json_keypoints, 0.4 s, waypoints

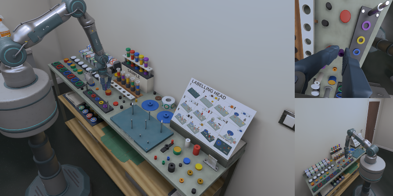R 534 -46 961, 0 0 -100, -99 12 0, 15. Base. Camera -215 -1227 1902, 57 56 -60, 71 -70 2
{"arm": {"points": [534.0, -46.3, 1080.6, 551.7, -48.1, 960.6, 516.9, -43.9, 960.5]}, "base": [0.0, 0.0, 0.000]}

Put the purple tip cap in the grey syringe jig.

{"arm": {"points": [467.1, -127.5, 1056.9, 482.4, -128.7, 936.8, 450.3, -126.5, 937.0]}}
